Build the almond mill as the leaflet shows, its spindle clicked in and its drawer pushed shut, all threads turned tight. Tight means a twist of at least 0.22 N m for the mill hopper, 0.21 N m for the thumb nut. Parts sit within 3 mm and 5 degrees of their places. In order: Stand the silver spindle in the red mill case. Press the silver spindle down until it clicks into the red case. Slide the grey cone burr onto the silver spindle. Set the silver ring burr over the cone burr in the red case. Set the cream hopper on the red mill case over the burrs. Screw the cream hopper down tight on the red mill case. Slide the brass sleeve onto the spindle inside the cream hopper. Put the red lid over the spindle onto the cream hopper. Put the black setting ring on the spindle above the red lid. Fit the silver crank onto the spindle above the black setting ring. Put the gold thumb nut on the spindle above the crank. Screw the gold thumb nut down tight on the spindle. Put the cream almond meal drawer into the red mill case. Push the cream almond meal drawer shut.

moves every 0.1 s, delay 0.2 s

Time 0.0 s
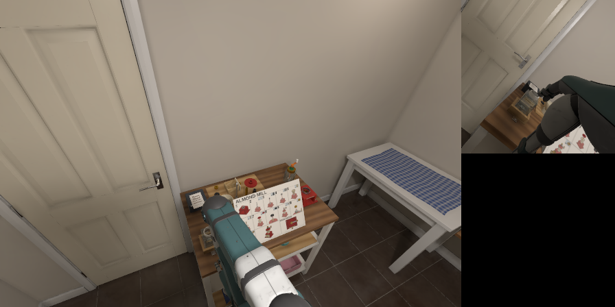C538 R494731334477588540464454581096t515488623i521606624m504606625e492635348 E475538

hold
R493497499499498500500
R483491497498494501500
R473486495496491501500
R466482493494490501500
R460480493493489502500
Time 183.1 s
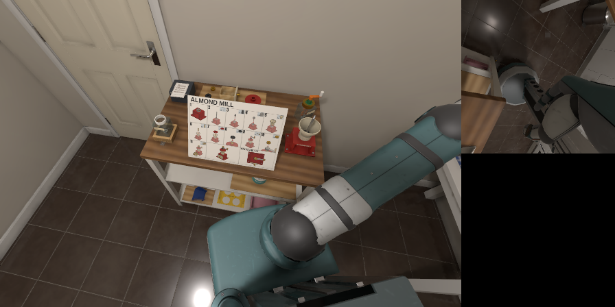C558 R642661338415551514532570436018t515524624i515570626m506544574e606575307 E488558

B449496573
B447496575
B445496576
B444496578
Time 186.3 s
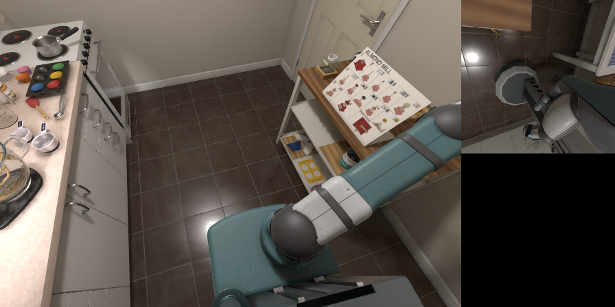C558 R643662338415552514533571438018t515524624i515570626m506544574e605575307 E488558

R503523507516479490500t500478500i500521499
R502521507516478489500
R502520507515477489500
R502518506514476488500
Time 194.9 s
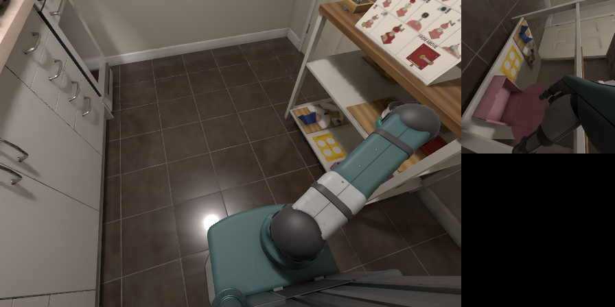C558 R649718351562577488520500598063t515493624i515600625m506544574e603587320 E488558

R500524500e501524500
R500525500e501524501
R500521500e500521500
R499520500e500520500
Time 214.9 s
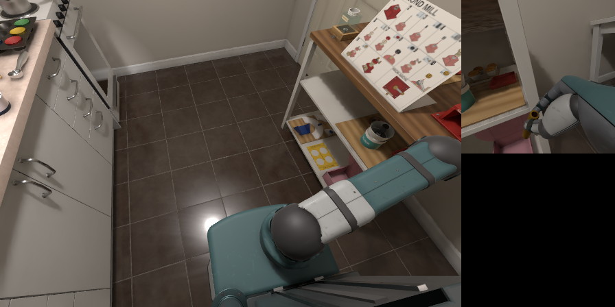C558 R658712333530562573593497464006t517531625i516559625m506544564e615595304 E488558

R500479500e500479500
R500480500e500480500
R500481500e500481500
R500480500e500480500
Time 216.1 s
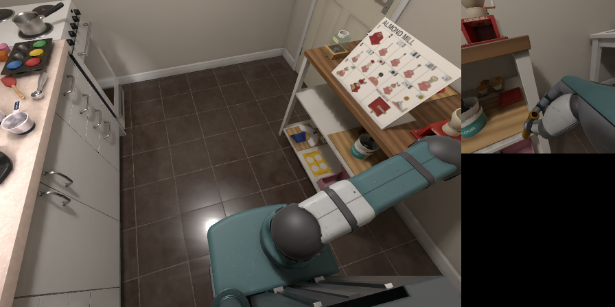C558 R658712333530562573593497464006t517531625i516559625m506544564e615595304 E488558

R500479500e500479500
R500480500e500480500
R500480500e500481500
R500479500e500479500
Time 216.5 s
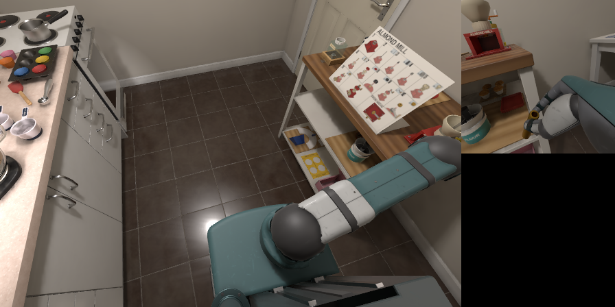C558 R658712333530562573593497464006t517531625i516559625m506544564e615595303 E488558

R500478500e500478500
R500478500e500478500
R499479500e500479500
R499480500e500480500
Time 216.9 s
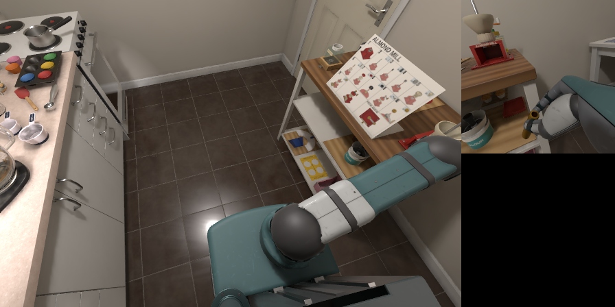C558 R658712333530562572593497464006t517531625i516559625m506544564e615596303 E488558

R500481501e500481500
R500482501e500482500
R500485500e501485500
R500488500e501488500
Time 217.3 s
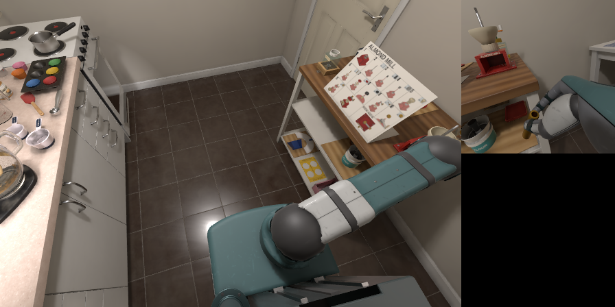C558 R658712333530562573593497464006t517531625i516559625m506544564e615596304 E488558

R500492500e501492500
R500496500
hold
hold
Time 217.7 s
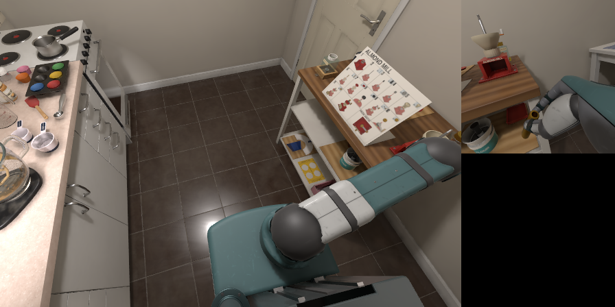C558 R658714333530562573593497464006t517531625i516559625m506544564e615597304 E488558

hold
hold
R496491503499499500500
R492482507499497500500
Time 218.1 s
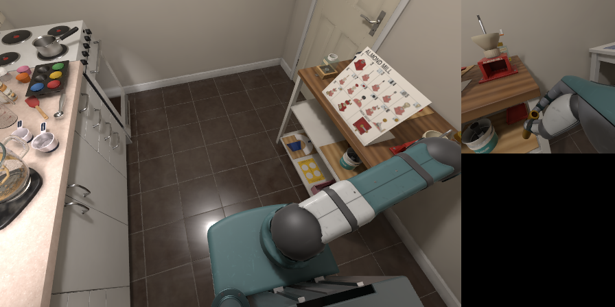C558 R658714333530562573593497464006t517531625i516559625m506544564e615596304 E488558

R488474511498496500500
R486469514497494501500
R483462518495493501500
R481457520494491501500
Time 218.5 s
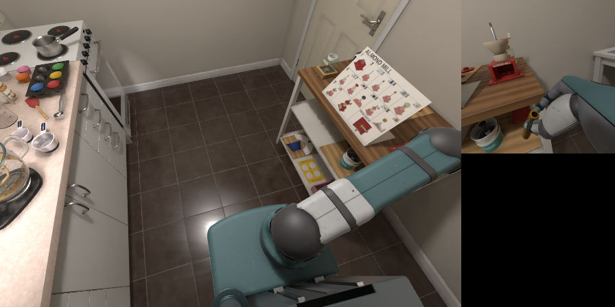C558 R654703337526564572595496469006t517531625i516559625m506544564e611585305 E488558

R479455522494490500500
R478454523493490500500
R479454523493489501500
R479454522492489501500
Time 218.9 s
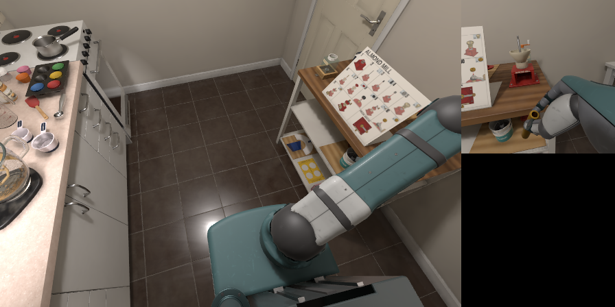C558 R646687345517570569598494481006t517531625i516559625m506544564e602569306 E488558

R478453522492488500500
R478453523492488500500
R478454523492488500500
R479454523492488500500
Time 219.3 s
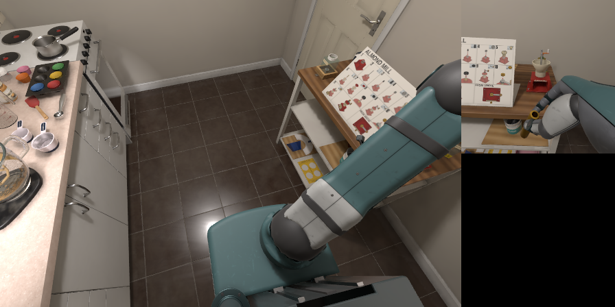C558 R637667354506579562600494499006t517531625i516559625m506544564e584549302 E488558

R479454523493488499500
R478454523493488499500
R478454523494488500500
R478455523494489500500
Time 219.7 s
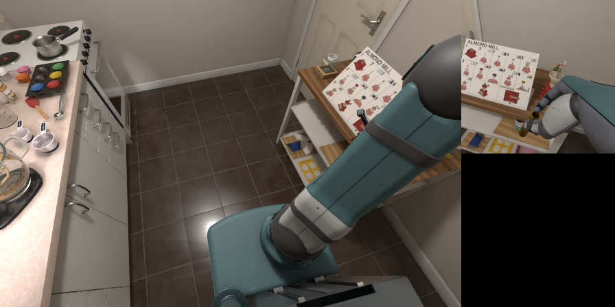C558 R626645364495586551598494520006t517531625i516559625m506544564e561534290 E488558

R480458521495490500500
R481462520496491499500
R483466518497492499500
R486471515498494500500
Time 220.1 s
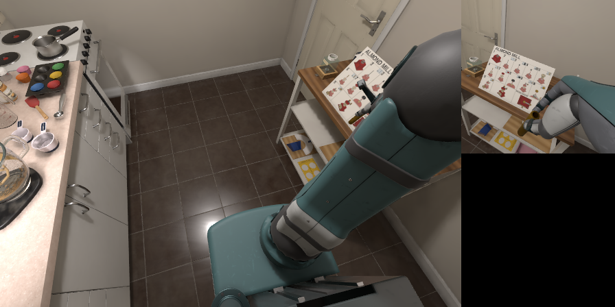C558 R618627372489590542594495535006t517531625i516559625m506544564e551530283 E488558

R491483509
R496495503500499500500
R499500501
hold
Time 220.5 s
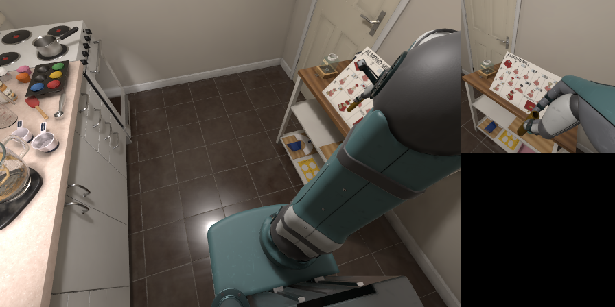C558 R614619376487591540591496540006t517531625i516559625m506544564e548530280 E488558

hold
B504500498
B511500495
B519500491
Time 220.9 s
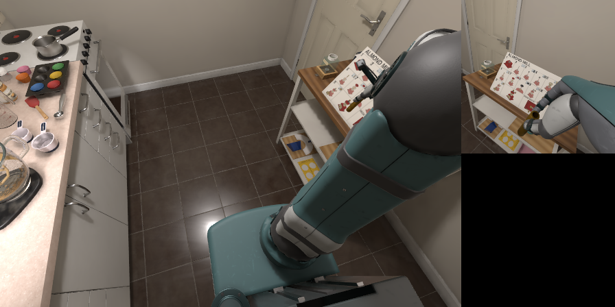C558 R614619376487591540591495540006t517531625i516559625m506544564e548530281 E488558

B526500487
B533499483
B540499480
B546499479
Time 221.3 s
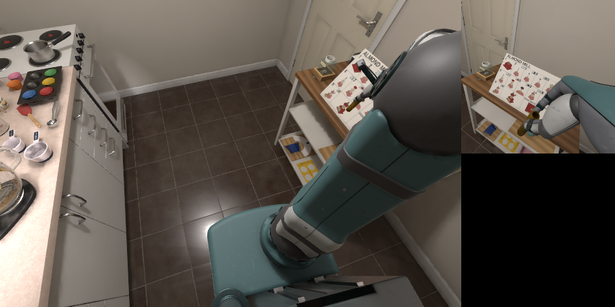C558 R614619376487591540591495540006t517531625i516559625m506544564e548530281 E488558

B552499477
B557499474
R501500500 B561498471
B565498469
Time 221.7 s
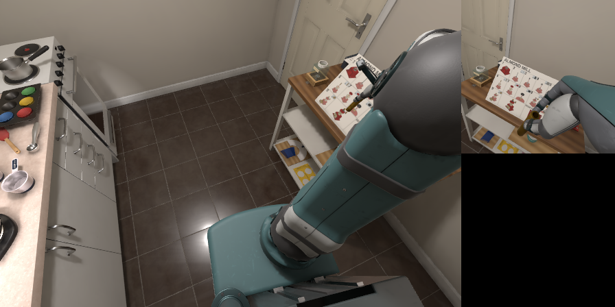C558 R614619376487591540591495540006t517531625i516559625m506544564e548530281 E488558

B567498469
B569498469
B571498467
B571498467
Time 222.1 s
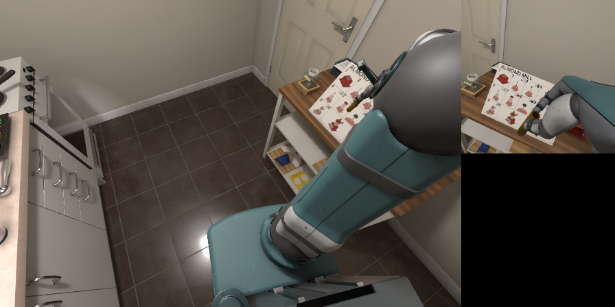C558 R614619376487591540591495540006t517531625i516559625m506544564e548530281 E488558

B570498467
B568498468
B566498469
B563498471
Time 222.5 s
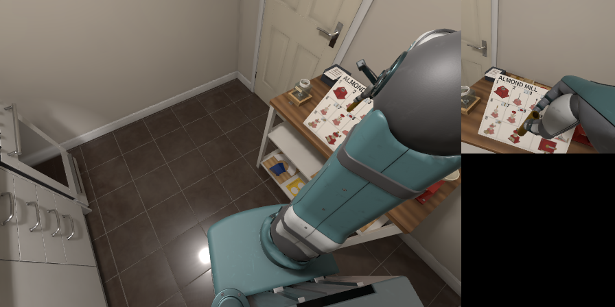C558 R614619376487591540591495540006t517531625i516559625m506544564e548530280 E488558

B559498473
B554498475
B548499478
R500499499 B543499482
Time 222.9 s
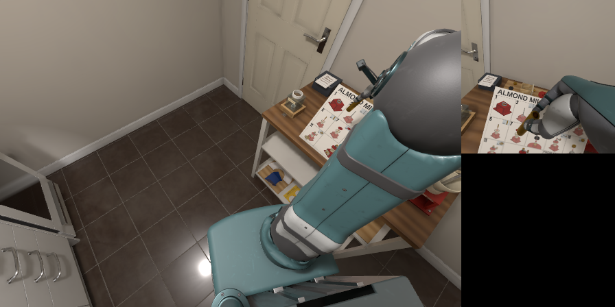C559 R614619376487591540591495540006t517531625i516559625m506544564e548530280 E488558

B537499483
B529499486
R500499499 B522499490
B515499494
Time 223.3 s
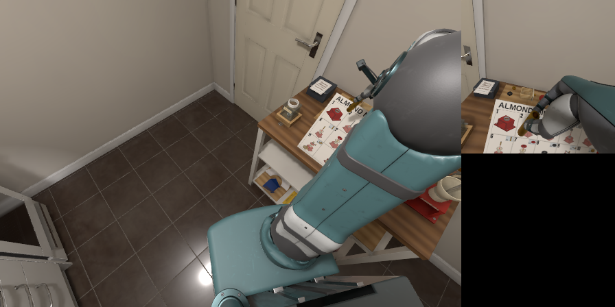C559 R614619376487591540591496540006t517531625i516559625m506544564e548530280 E488558

B507500497
B502500496
B503499488
B507499476
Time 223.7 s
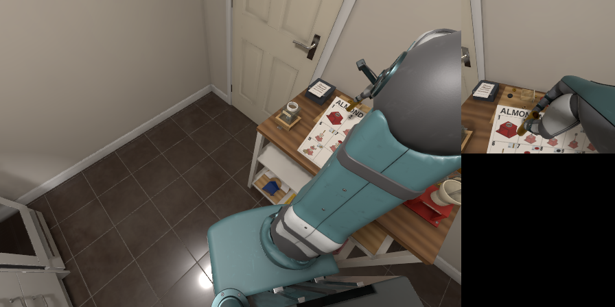C558 R614619376487591540591495540006t517531625i516559625m506544564e548530280 E488558

B511499466
B514499458
R501500500 B517499450
B519499442
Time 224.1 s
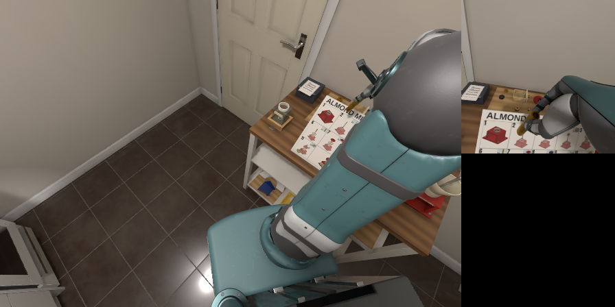C558 R614619376487591540591495540006t517531625i516559625m506544564e548530280 E488558

R501500500 B521498436
B523498431
B525498428
B525498426
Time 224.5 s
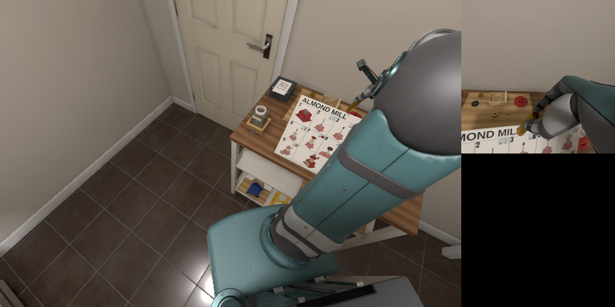C558 R614619376487591540592495540006t517531625i516559625m506544564e548530279 E488558

B525498424
B525498424
B525498425
B524498428
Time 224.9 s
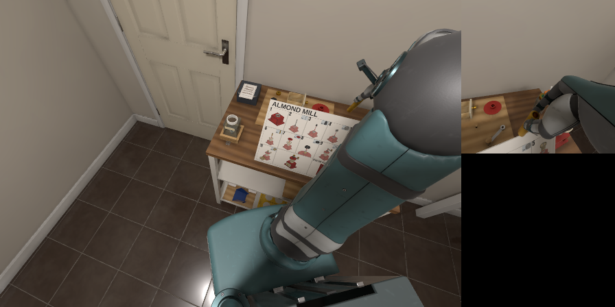C558 R614619376487591540592495540006t517531625i516559625m506544564e548530281 E488558

B522498432
B520498438
B518498445
B515498453
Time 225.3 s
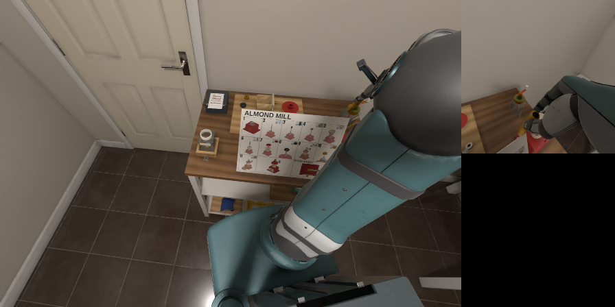C558 R614619376487591540591495540006t517531625i516559625m506544564e548530280 E488558

B512499462
R500499499 B509499472
B505499481
R499499500 B502499490
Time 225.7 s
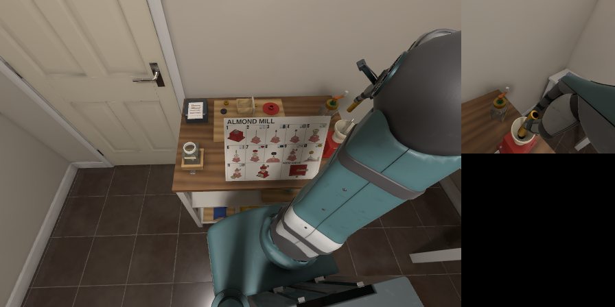C558 R614619376487591540591495540006t517531625i516559625m506544564e548530280 E488558

hold
hold
hold
hold
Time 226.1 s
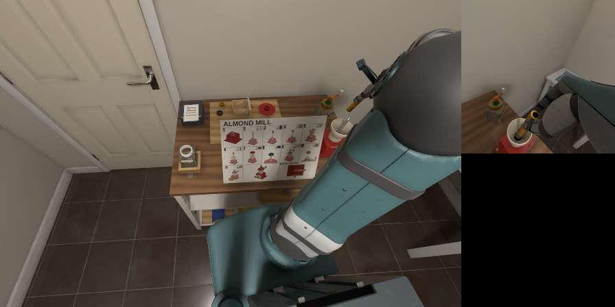C558 R614619376487591540591495540006t517531625i516559625m506544564e548530281 E488558

R500500500
hold
hold
R505504504499499499500 B500500500
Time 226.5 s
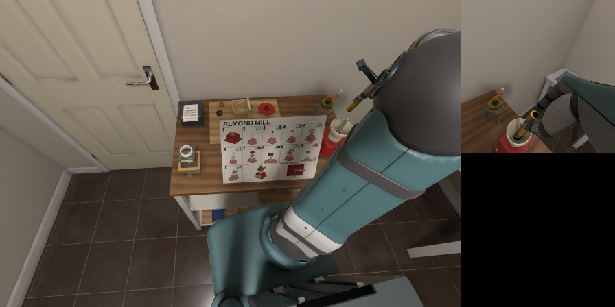C558 R614619376487591540591495540006t517531625i516559625m506544564e548530281 E488558

R511509510497498498500
R515514516495495497500
R518517519494493496500
R518519520493492495500
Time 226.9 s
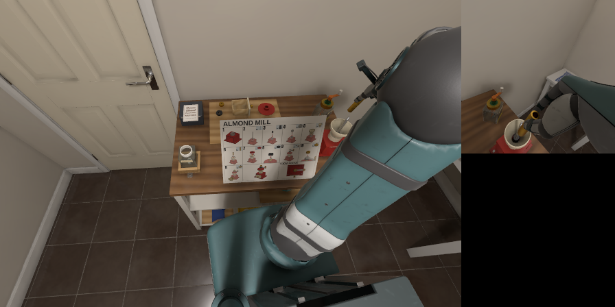C558 R618623380488593535590495544006t517531625i516559625m506544564e553531286 E488558

R518520519493492495500
R516520517494493496500
R512519513496495497500
R507517507
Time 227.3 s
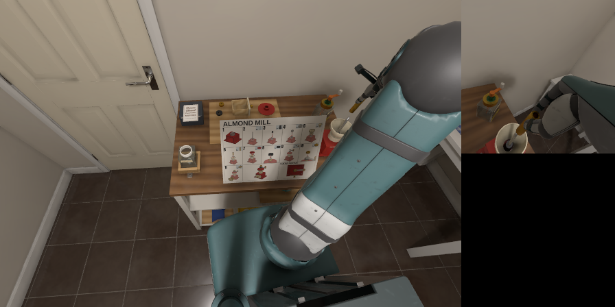C558 R625630387490596525584495554006t517531625i516559625m506544564e560535295 E488558

R504514503500499499500
R502508501
R501503500
hold
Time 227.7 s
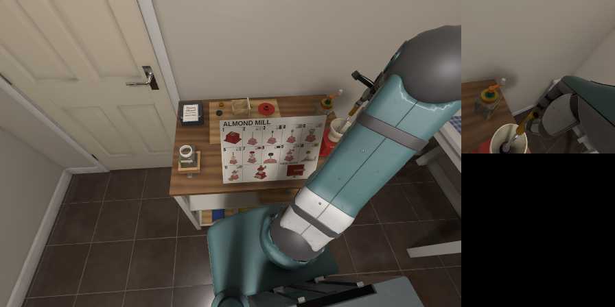C558 R628638390491597522582494557006t517531625i516559625m506544564e565539302 E488558

Rt499508498
hold
hold
R499500501498499500500
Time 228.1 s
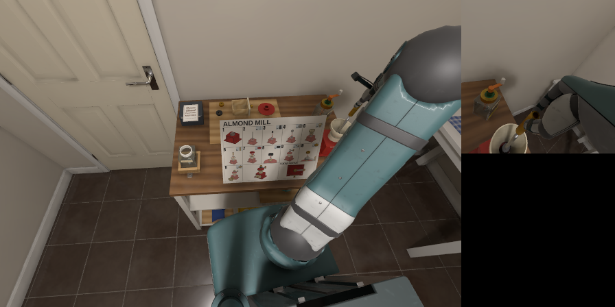C558 R628638390491597522582494557006t517531625i516559625m506544564e565539302 E488558

R499502502496497500500
R500504502
R500506500
R500507499
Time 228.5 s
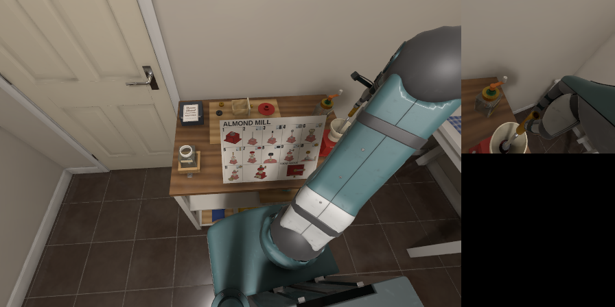C558 R628639390491598519580496560006t516531625i516559625m506544564e566540303 E488558

R500507500
R500507500
R500507500t502508498
R500506500
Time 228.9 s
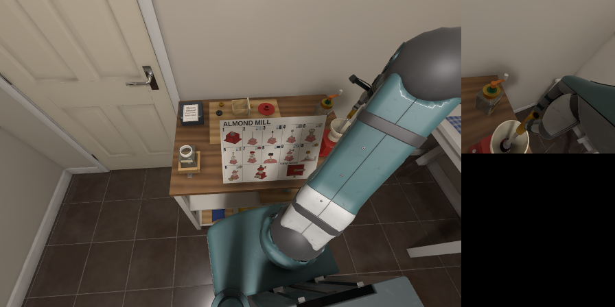C558 R628642390491598519580496560006t516531625i516559625m506544564e567541304 E488558

R500505500
hold
hold
hold
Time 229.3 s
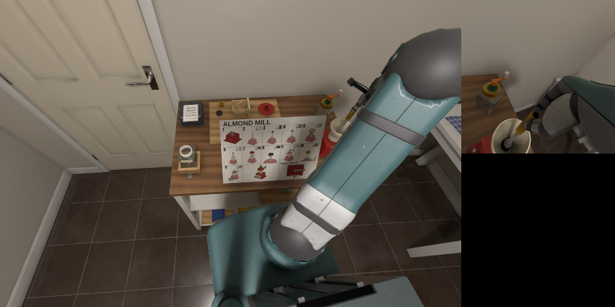C558 R628645390491598519580496560006t517531625i516559625m506544564e568542305 E488558

R500506500
R500512500
R500518499501502501500
R500522499502503502500
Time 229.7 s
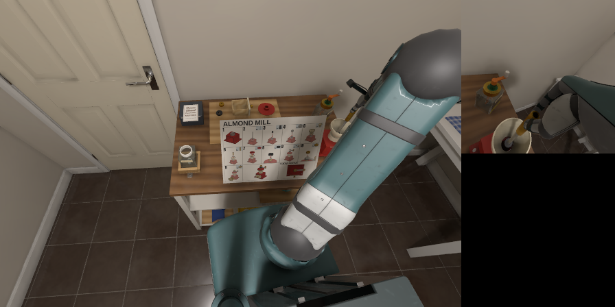C558 R628647390491598519580496560006t517531625i516559625m506544564e569543306 E488558

R499525499503505502500
R500525499504506503500
R500524499504505502500
R500521499503504502500
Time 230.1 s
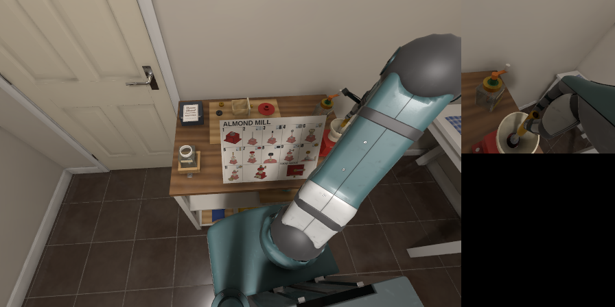C558 R628658390489596524584497554006t517531625i516559625m506544564e572547310 E488558

R500517499
R500514499
R500510500
R500507500
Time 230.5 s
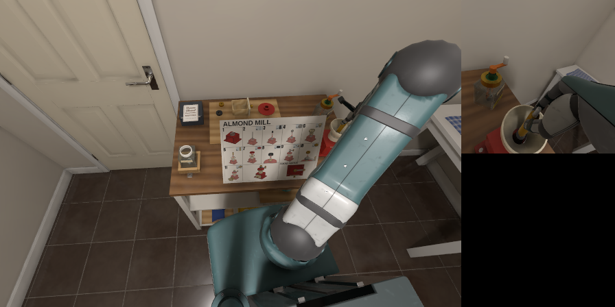C558 R628666390488596527586497551006t517531625i516559625m506544564e575550314 E488558

R500503500
hold
hold
Rt500504499i501497499
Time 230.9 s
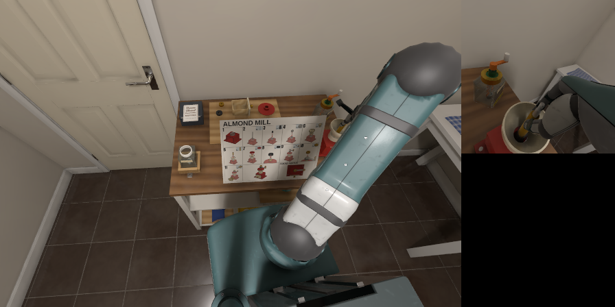C558 R628667390488596527586497551005t518531625i516559625m506544564e576551315 E488558

Rt500499500i500499500
Rt500498500i500502500
Rt500496500i499504500
Rt499490500i499512500m500500502
Rt498488500i499514500
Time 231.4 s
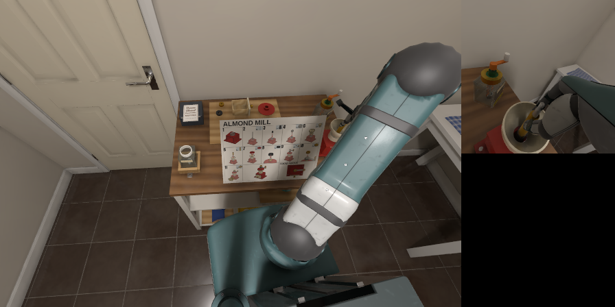C558 R628668390488596527586497551008t517529625i516560625m506544564e576551315 E488558

Rt499492500m500499507
Rt499497500i500505500
Rm500500506
Rm500500504
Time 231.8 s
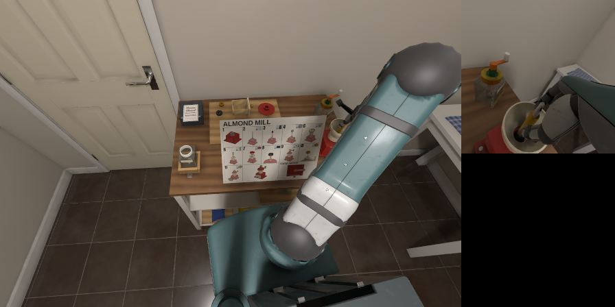C558 R628668390488596527586497551025t516519625i515574625m506543569e576551315 E488558

hold
R500499500
R500495500
R500489500
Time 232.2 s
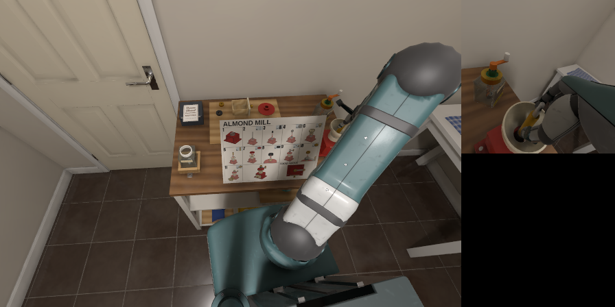C558 R628667390488596527586497551025t516519625i515574625m506543574e576551314 E488558

R498482501
R495474503500499500500
R488472510500497500500
R478474519499494500500
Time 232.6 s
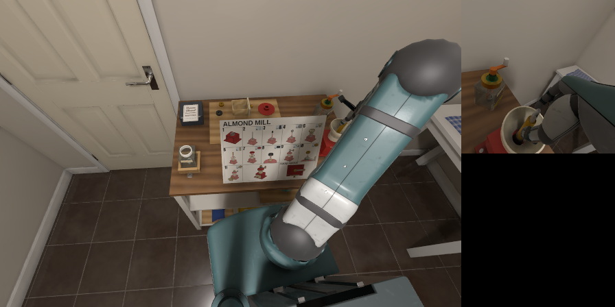C558 R627662390488596527586497551025t516519625i515574625m506543574e574549313 E488558

R469484527499492501500
R464497533499491501500
R461509534499491501500
R461516534499491501500
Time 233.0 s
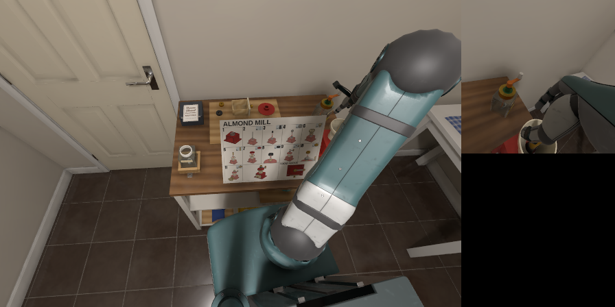C558 R617653399485596525581498559025t516519625i515574625m506543574e568545311 E488558

R462521532498492502500
R463525531498492502500
R464527530499492501500
R465528530499492501500
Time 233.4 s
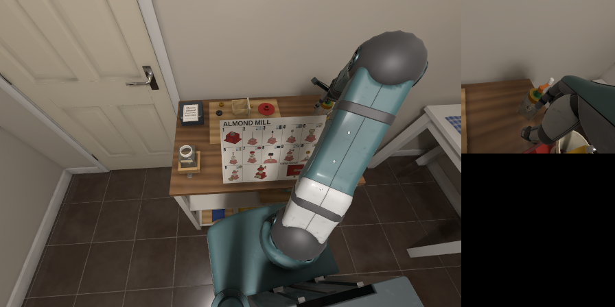C558 R599662415479596519571502570025t516519625i515574625m506543574e564552323 E488558

R465528530499493501500
R465528530499493501500
R465528529498493501500
R465528529498493501500
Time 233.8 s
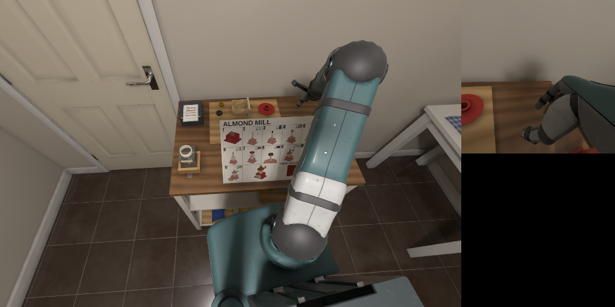C558 R583674428476596514563504578025t516519625i515575625m506543574e561563335 E488558

R466527529499494501500
R466527528499494501500
R468525526499494500500
R471523524500495500500
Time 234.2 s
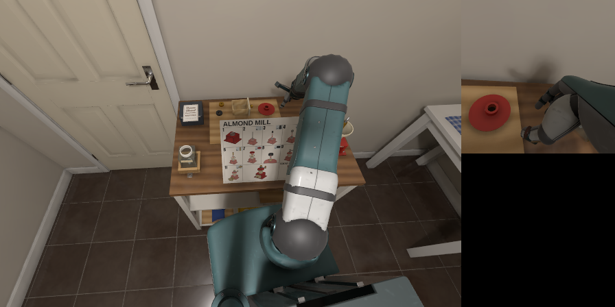C558 R569687440474596508555508583025t516519625i515575625m506543574e555577345 E488558

R475520521500496500500
R478518518500497500500
R485512513500498500500
R493505506
